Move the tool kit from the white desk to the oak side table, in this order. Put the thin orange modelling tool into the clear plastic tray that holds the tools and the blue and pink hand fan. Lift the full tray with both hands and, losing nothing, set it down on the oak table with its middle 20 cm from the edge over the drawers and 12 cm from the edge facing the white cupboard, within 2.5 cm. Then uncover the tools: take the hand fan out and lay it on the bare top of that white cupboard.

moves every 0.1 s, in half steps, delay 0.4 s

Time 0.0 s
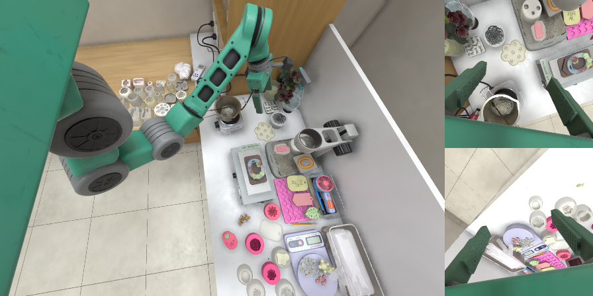C569 R562637146516598509405513529104e467608168 L540620347533594490464503407104e456604296

hold
R500494500 L500494500
R500482500e500482500 L500482500e500482500
R500464500e500466500 L500464500e500466500
R500450500e502454500 L500450500e502454502
R500448500e502452500 L500446500e502452502
R500448500e502452500 L500448500e502450502
R500454500e500452500 L500454500e500452500
R500464500e498456500 L500464500e498456498
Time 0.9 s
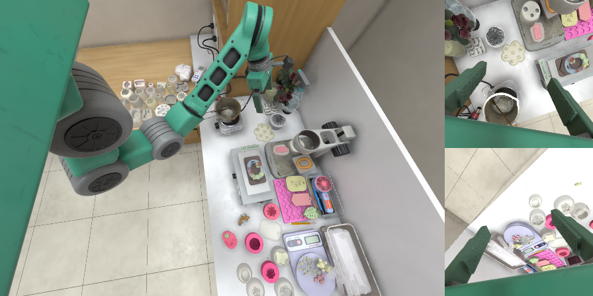C569 R562636146516598509405513529104e467609168 L540619347533594490464503407104e457605296

R500480500e496470502 L500480500e498472498
hold
hold
hold
hold
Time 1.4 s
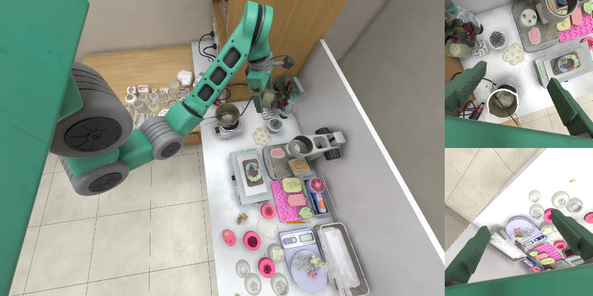C569 R562636146516598509405513529104e467609168 L540619347533594490464503407104e457604296

hold
R495512518502508498460 L495510482502508498460
R490526538502518496460 L490520461504516498460
R483544557504528496460 L481534439504524496460
R483550569504534496500 L479538429504528496500
R482552575506536494500 L478542425506530494460
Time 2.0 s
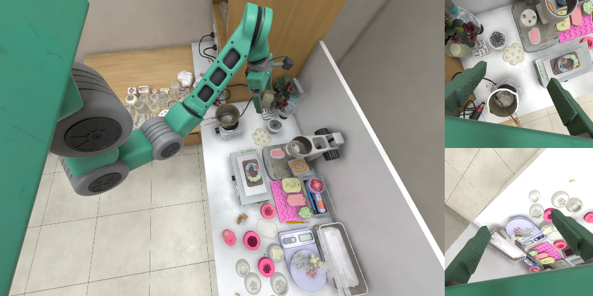C569 R562637146516598509405513529104e467608168 L540620347534594490464503407104e456604296

R480552575506538492460 L478542423506530494460
R478554575508538494460 L478544423506530496460
R480552575508538494460 L478544423506532496460
R482552575508538494460 L480542423506532496460
R480552573510536494460 L478542423508530496460
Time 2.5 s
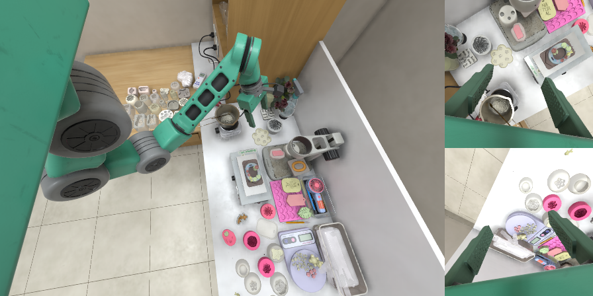C569 R558648162523597507417515554090e456614170 L535629330535593488444510418077e446608287

R480554573510536496460 L478542423508530496468
R480554575510538496462 L478544423508530496500
R482552577510538494500 L478544425508530498500
R480554575510538494500 L476544425508532498500
R478554573512536497500 L476542425508532498500
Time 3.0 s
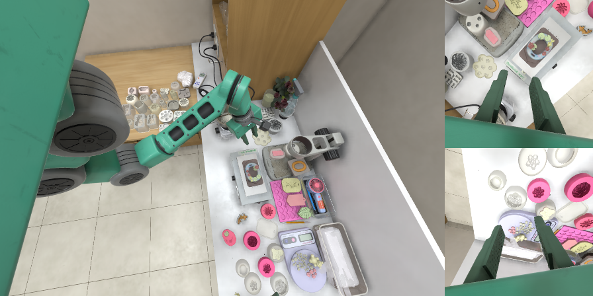C569 R553662181529596505440514579045e443618166 L529640311534593485425517437032e431611277

R480552575512536499500 L476542423508530498500
R480554577512536499500 L478542425510530498500
R480552573512536497500 L477542429510530498500
R483544561512530497500 L481536439508524498500
R488532545508524498500 L484528453506518500500
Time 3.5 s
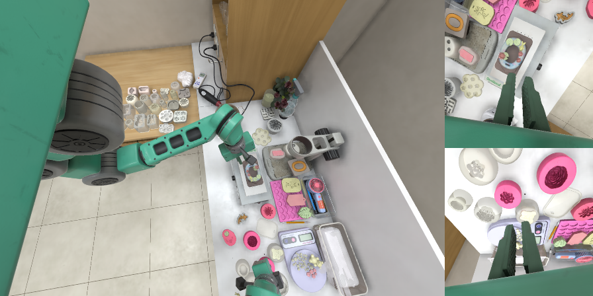C569 R548675201534594503469508595012e442621158 L523651291531594483411523461013e415611276

R493516526 L493514474502510500500
R498506510502504500500
hold
R500500498
hold
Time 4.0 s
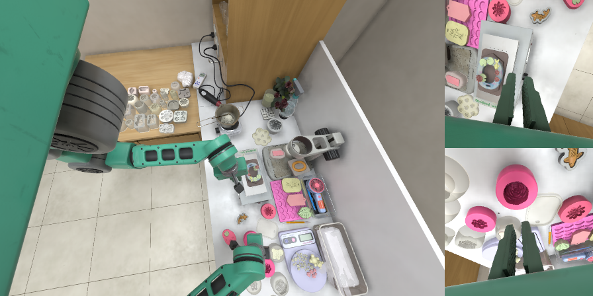C569 R544686216536593501495501600012e448624156 L518660276528595485405526483013e406610284

hold
B501500500
B508502500
B520505500
B535508500
